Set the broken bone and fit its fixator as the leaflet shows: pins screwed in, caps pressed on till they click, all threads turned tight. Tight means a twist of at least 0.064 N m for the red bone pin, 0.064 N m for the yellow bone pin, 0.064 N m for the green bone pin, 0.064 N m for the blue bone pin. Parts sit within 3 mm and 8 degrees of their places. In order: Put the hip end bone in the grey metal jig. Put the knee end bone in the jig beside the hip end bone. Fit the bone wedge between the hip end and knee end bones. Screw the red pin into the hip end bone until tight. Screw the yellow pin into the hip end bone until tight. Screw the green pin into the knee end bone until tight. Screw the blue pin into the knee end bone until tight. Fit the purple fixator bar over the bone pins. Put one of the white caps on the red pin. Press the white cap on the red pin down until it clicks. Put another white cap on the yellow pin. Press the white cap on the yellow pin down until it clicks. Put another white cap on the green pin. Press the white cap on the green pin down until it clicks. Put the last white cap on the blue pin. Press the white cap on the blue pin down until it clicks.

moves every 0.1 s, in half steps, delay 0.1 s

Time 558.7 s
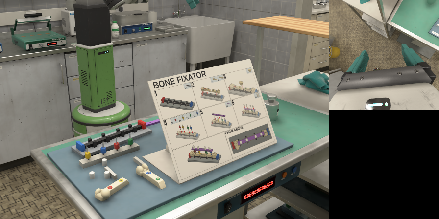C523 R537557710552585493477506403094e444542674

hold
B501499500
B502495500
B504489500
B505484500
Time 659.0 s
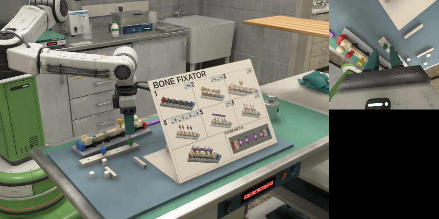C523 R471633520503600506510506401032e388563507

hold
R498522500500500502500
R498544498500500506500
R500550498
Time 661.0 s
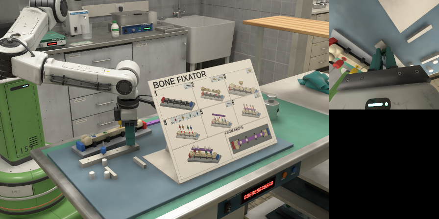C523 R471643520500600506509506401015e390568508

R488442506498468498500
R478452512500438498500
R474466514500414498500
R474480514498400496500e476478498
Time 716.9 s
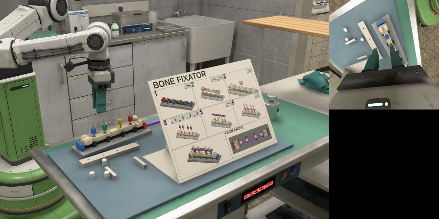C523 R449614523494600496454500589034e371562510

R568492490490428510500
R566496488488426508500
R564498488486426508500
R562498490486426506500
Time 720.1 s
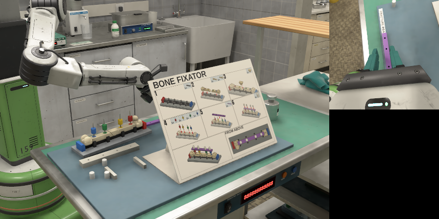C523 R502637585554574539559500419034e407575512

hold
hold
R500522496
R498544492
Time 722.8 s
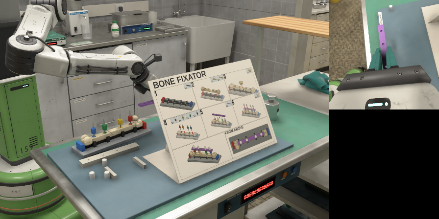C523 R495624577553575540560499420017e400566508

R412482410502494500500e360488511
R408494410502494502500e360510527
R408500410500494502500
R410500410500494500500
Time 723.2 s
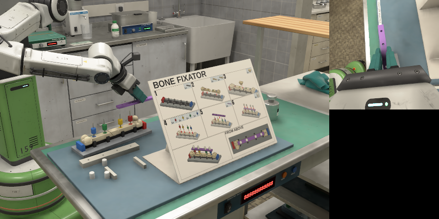C523 R476620558551575542563500423017e372561509

R416502416500494500500
R426502426500494500500
R446502444
R464500462
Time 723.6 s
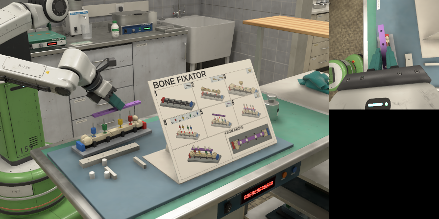C523 R459620542550574544566500425017e350563518

R482500480
hold
hold
hold
R502508500
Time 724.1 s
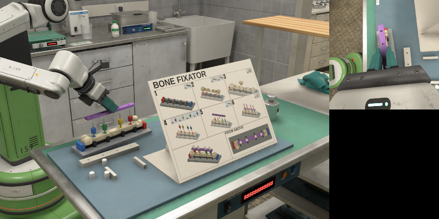C523 R456620538550575544566500425017e345563521

R504518500500502500500
R504518502
R502512502
R500510500
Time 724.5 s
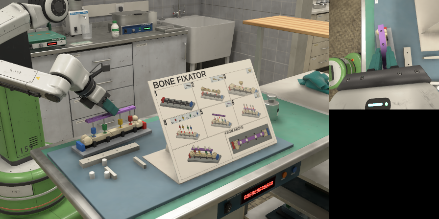C523 R456623538550575544566500425017e346565521

R500512500
R500514500
R500516500
R500516500
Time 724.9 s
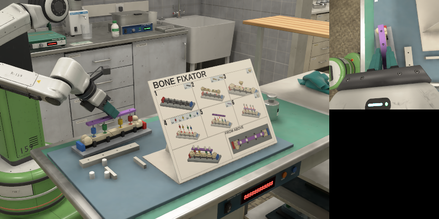C523 R456625538550575544566500425017e346566521

R500514500
R500512500
R498508500
hold
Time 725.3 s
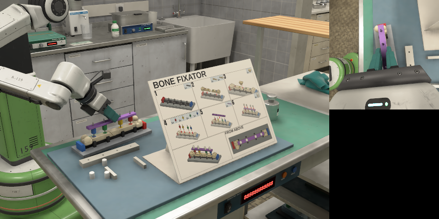C523 R456629538550575544566500425017e347568522

hold
hold
R500502500500500502512
hold
hold
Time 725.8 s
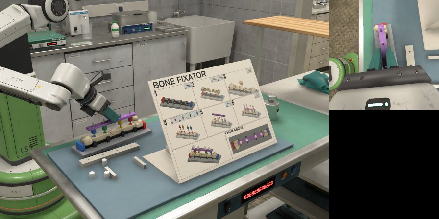C523 R456629538550574544566500425017e347568522

R500502500498500500500
hold
hold
R500488500
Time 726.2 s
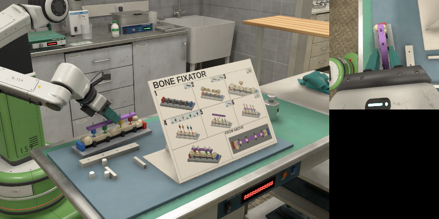C523 R456629538550575543566500425029e347568522

R500470502
R510454510
R530444522498498504503
R556452538494494506500
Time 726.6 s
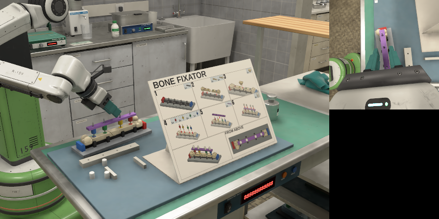C523 R458622539550575543566500425029e347565521

R582470556492492508500
R598486567490492510500
R602496571486490512500
R602500571484488514500
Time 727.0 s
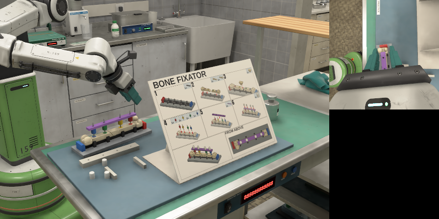C523 R476617551542581541570500429032e368555509

R602502571484488514500
R602502571482486514500
R602500569482486514500
R602500569480486516500
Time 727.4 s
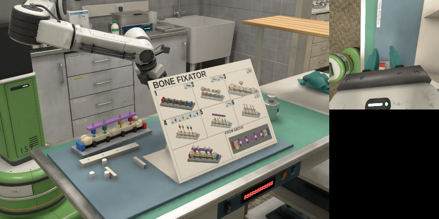C523 R498618566528590534577500436032e407545506

R602500569480486514500
R602500571480486514500
R600500569480486512500
R602502569478486512500
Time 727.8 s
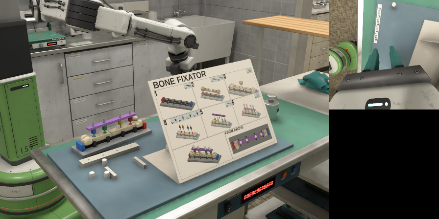C523 R520618581514596523583501445032e443540519

R602502569480486510500
R600514567482488510500
R592538564482488508500
R574564550484490506500
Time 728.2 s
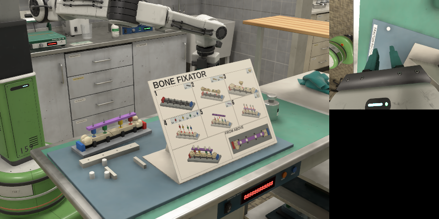C523 R541620595504599510588501453032e469540543

R550584532486492504500
R526584514490494502500
R510568504494494502500
R504540498496498500500
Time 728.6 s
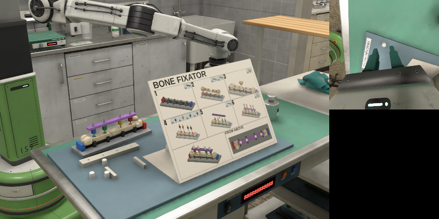C523 R550636601500600501591501458032e480551564

R500518498
hold
hold
hold
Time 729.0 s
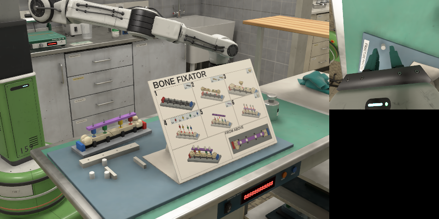C523 R551640601500600500591500458032e481554566

R498518500
R496538502
R496544502
R498534502
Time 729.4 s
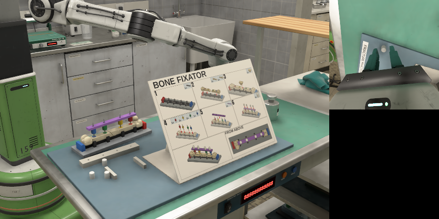C523 R550645601500600500591500458032e481557567

R498520500
hold
hold
R500500500500500500468
hold
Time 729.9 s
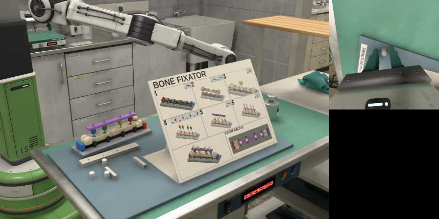C523 R550649601500600500591500458032e481560568

hold
R500498500
hold
hold
hold
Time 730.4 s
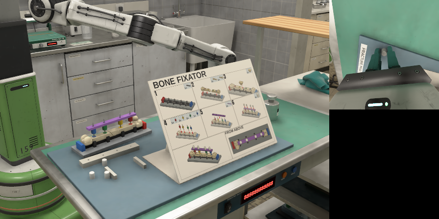C523 R550649601500600500591500458017e481560568

hold
hold
hold
R500484500
R498464500500498500500
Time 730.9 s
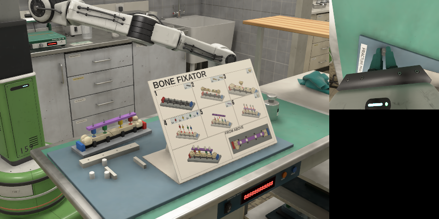C523 R550649601500600500591500458014e481560568

R496438498500494500500
R490418494500490500500
R472400482500480500500
R448398466500470502500
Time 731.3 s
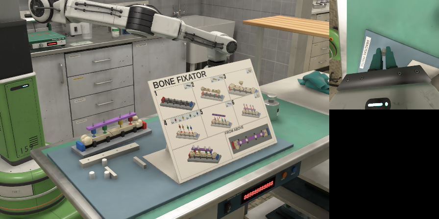C523 R549634600501600500593499464014e480552564

R420422448500462502500
R400454435500458502500
R388482427500456502500
R384496425500452502500
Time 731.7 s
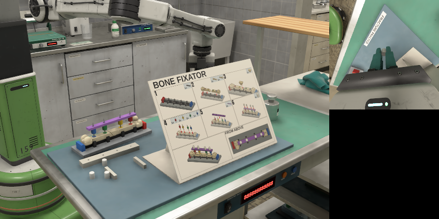C523 R531620589501600500600499491014e470538544

R384502425500450502500e410476410
R384502425500450502500e406474420
R384502425500450502500
R384502425500452502500
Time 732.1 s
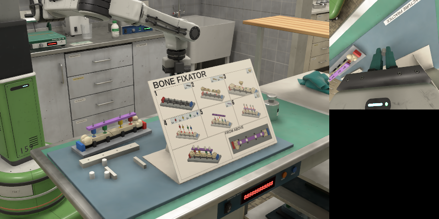C523 R506620573501600500596499527014e451532525

R384500425500456502500
R386500427500458502500
R394502431500464502500
R406502436500472502500
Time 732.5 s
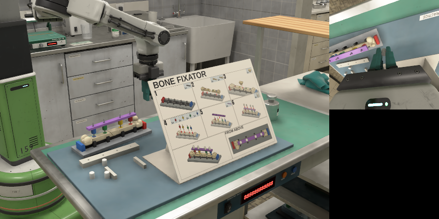C523 R482620558501600500583499556014e426528512

R428500452500482502500
R450500468500490502500
R474500486
hold
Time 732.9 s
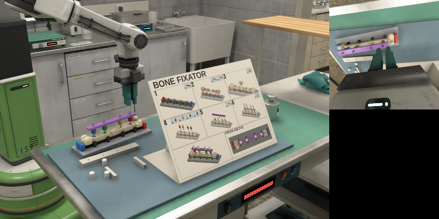C523 R468620549500600500575500566014e407525508

hold
hold
R502510500
R502522500
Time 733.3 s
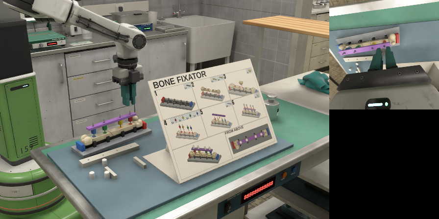C523 R468620548500600500575500566014e406525507

R502522500
R502516500500500498500
R500512500
R500510500
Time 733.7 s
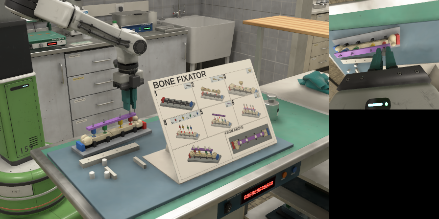C523 R468625548500600500575500566014e407528507

R500510500
R500512500
R500510500
R500508500
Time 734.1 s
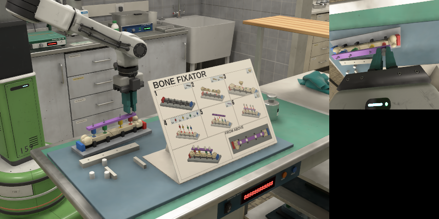C523 R468627548500600500575500566014e408530507

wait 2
R500502500
hold
R500502500498500500512
hold
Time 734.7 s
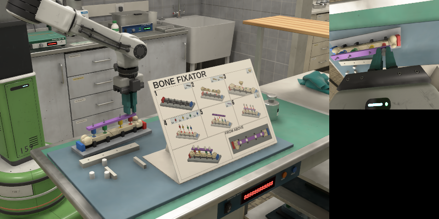C523 R468628548500600500575500566014e408530507

hold
hold
hold
hold
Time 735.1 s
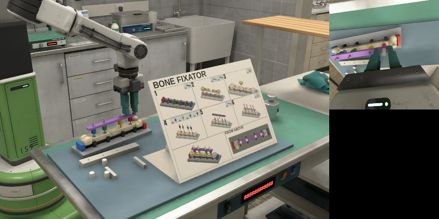C523 R468628548500600499575500566026e409530507

R498496500
R498484500
R500472502
R500476502
R500488500
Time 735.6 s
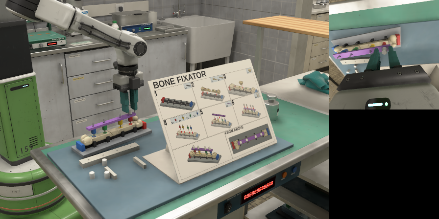C523 R468626548500600499575500566026e408528507

R500496500
hold
R500500500500500500480
hold
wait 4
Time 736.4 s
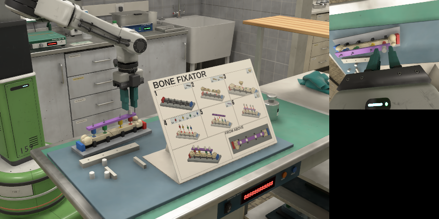C523 R468624548500600499575500566026e408527507

hold
hold
hold
hold
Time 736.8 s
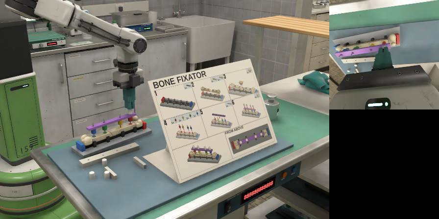C523 R468624548500600499575500566002e408527507

hold
R500504500
R500508500
R500512500
R500514500
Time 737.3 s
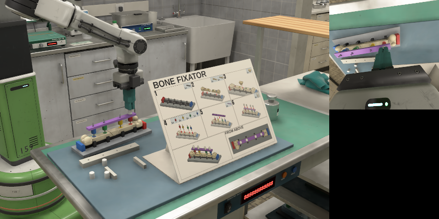C523 R468624548500600499575500566002e408528507

R500520500
R500522500
R500522500
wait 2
R500502500502500500529
R494484496
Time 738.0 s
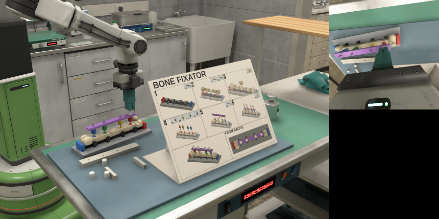C523 R468625548500600499575500566002e408528507

R474472478
R450470454
R428484432500504500500
R420498416500506500500
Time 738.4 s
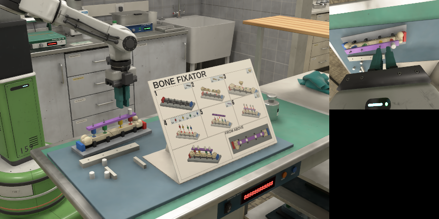C523 R461620542501600500576500565019e399524507

R431518402500506500500
R455536392500506500500
R481552390500506502500
R497558392500506502500
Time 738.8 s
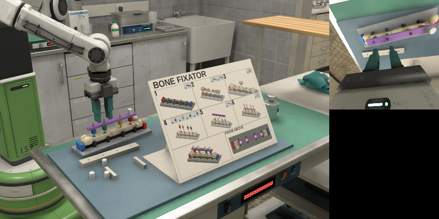C523 R449625521501600500579499562031e378525508

R511558402498506500500
R518554416498506500500
R518540438
R514528458
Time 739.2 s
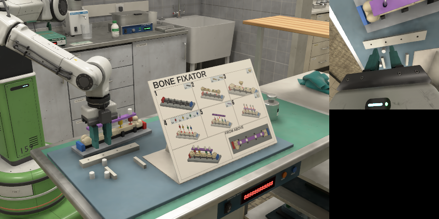C523 R451637501500600500581500558031e379536506

R508512480
R504504494
hold
hold
R502518502
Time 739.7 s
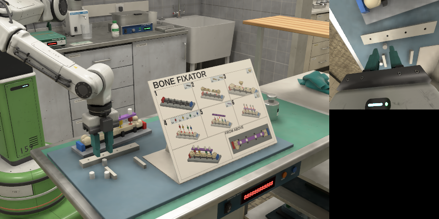C523 R452640497500600500581500558031e381540506

R504538502
R504544502
R500536502
R498520500
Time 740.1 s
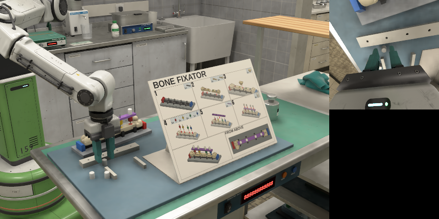C523 R453646497500600500581500558031e383544505

R500508502500502498500
hold
R500498500500500500469
hold
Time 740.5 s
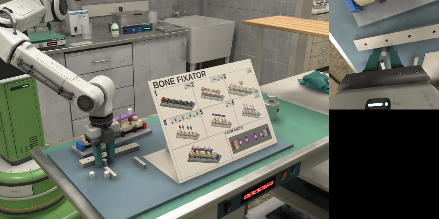C523 R453649497501600500582500558031e383546506

hold
hold
hold
hold
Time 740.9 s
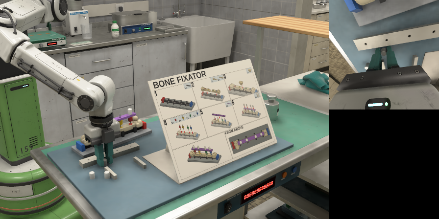C523 R453649497500600500581500558019e383546506

hold
hold
R500484500
R500466502
R500444504500504500500
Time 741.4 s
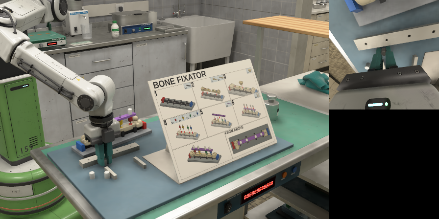C523 R453648497500600500581500558014e383545506

R500428508500508500500
R504410524500514500500
R508402546500520500500
R512418576502526500500
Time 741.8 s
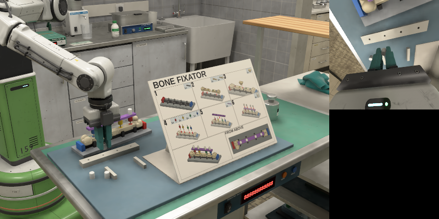C523 R453636498501600499584500555014e380535506

R517444600502530500500
R521472612500530500500
R523490616500530500500
R521500610502526500500
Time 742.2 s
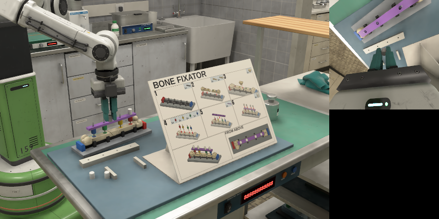C523 R456620519500600499594500535014e384523508

R516500594502520500500
R512500570502512500500
R508500548500506500500
R504500526500504500500
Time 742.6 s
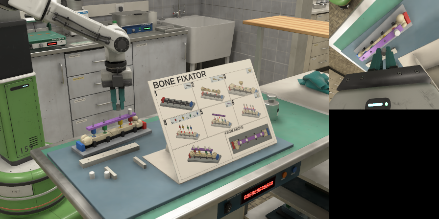C523 R460620539500600500598500520014e395522507

hold
hold
hold
R500512500
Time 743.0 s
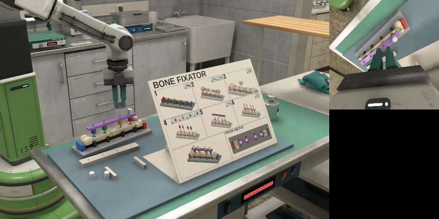C523 R461620542500600500598500519014e397522507

R498522498
R498522498
R498516500
R500514500
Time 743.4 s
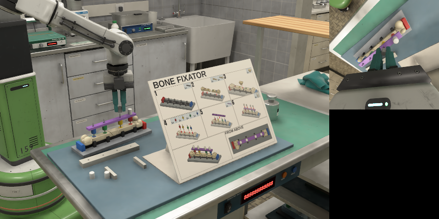C523 R461624542500600500598500519014e397524507

R500512500
R500510500
R500510500
R500510500
